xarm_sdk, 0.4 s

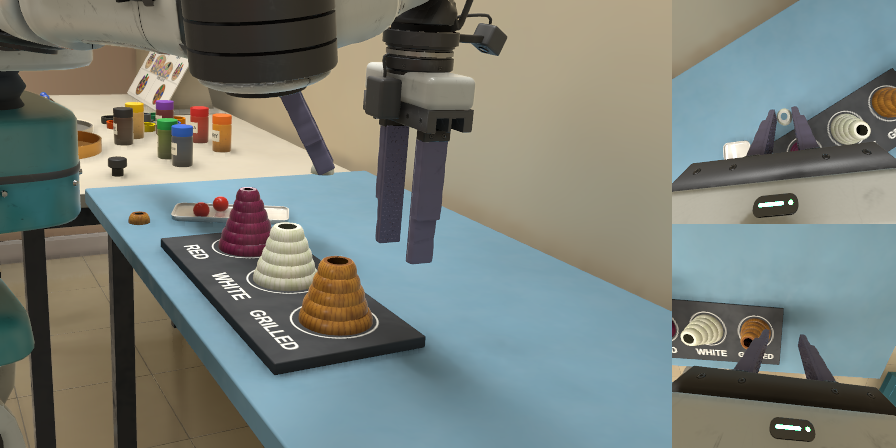R 349 -400 125, 0 0 -100, -21 -98 0, 55. L 469 -87 130, 40 -25 -88, -54 -84 -1, 29. Camera -146 -954 361, 57 77 -29, 81 -58 5
right.set_servo_cartesian([348.9, -399.8, 125.1, 179.9, 0.2, -12.3])
right.set_gripper_position(363)
left.set_servo_cartesian([468.5, -87.3, 129.8, -179.7, -27.9, -32.8])
left.set_gripper_position(193)

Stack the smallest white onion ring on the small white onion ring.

right.set_servo_cartesian([348.9, -399.8, 125.1, 180.0, 0.0, -12.5])
left.set_servo_cartesian([396.1, -150.4, 127.2, -180.0, -28.1, -39.7])
left.set_gripper_position(184)
